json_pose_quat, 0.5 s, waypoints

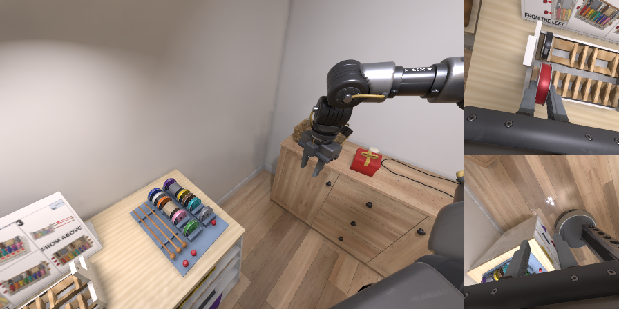R 445 -414 402, 0 0 -100, -98 -18 0, 40. L 320 609 168, 31 16 -94, 45 -89 0, 18. Base. Head -19 39. Camera 131 -28 811, 73 -25 -63, -33 -94 0
{"right": {"position": [0.445, -0.414, 0.402], "rotation": [0.001, 0.769, -0.639, 0.002], "gripper": 0.040}, "left": {"position": [0.320, 0.609, 0.168], "rotation": [0.041, -0.957, -0.229, -0.172], "gripper": 0.018}, "base": [0.000, 0.000, 0.000], "head": [-0.335, 0.687]}

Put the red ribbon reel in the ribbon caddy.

{"right": {"position": [0.446, -0.415, 0.402]}, "left": {"position": [0.320, 0.607, 0.149], "rotation": [0.038, -0.958, -0.229, -0.169], "gripper": 0.010}}
